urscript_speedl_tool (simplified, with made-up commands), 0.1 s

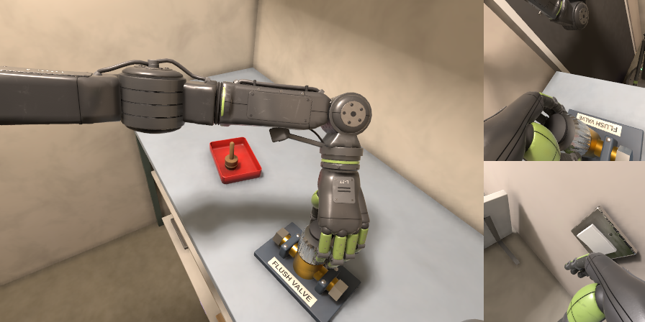R 283 147 103, 61 7 79, 78 -25 -58, 96, tips 15 -12 123, 21 106 124, 4 106 125, -13 107 122, -28 104 102. L 159 430 269, 0 100 -1, 1 1 100, 52, tips 15 -13 124, 22 -81 125, 4 -80 126, -13 -73 121, -28 -74 109. Camera 1359, 4 67 74, 100 -6 0

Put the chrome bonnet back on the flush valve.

right: speedl(in_tool([-0.005, 0.006, 0.003, 0.00, 0.00, 0.00]), a=5)
right: rq_move(0)
right: set_thumb([0.000, 0.000, 0.000])
right: set_index([0.000, 0.000, 0.000])
right: set_middle([0.000, 0.000, 0.000])
right: set_ring([0.000, 0.000, 0.000])
right: set_little([0.000, 0.000, 0.000])
left: speedl(in_tool([-0.004, -0.005, 0.002, 0.00, -0.01, -0.53]), a=5)
left: rq_move(98)
left: set_thumb([0.003, 0.040, -0.004])
left: set_index([0.002, -0.029, 0.001])
left: set_middle([0.000, -0.027, 0.001])
left: set_ring([0.000, -0.037, 0.000])
left: set_little([0.000, -0.036, 0.000])
